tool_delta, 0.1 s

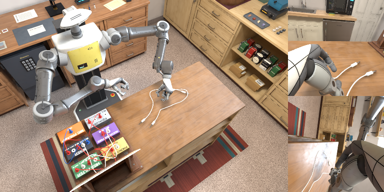R -98 1136 794, 75 56 -36, 43 0 90, 12, tips 16 31 122, 18 71 123, 7 47 80, -11 43 71. L 133 1200 783, -52 76 -39, -61 -2 79, 12, tips 16 -31 122, 18 -71 124, 7 -47 80, -11 -43 72. Base. Camera 1288, 1 83 55, 100 -2 0

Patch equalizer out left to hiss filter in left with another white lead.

R512501503492500496499t500500500i500500500m500500500r500500500 L534486542507502494499t500500500i500500500m500500500r500500501 B500500500
